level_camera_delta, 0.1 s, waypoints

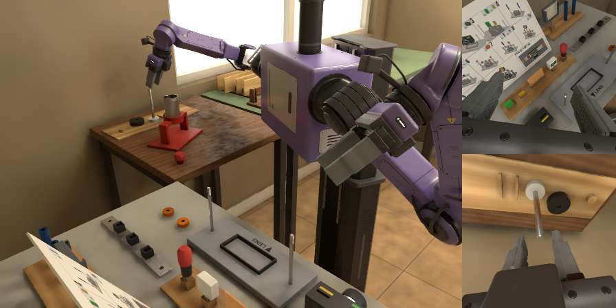R -324 407 1474, -39 90 18, -42 0 -91, 37. L 140 283 514, -79 60 -12, 10 32 94, 94. Base. Camera 577, -2 44 90, 100 4 0

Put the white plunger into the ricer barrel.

R486528506500501500501 L501500500 B500500500
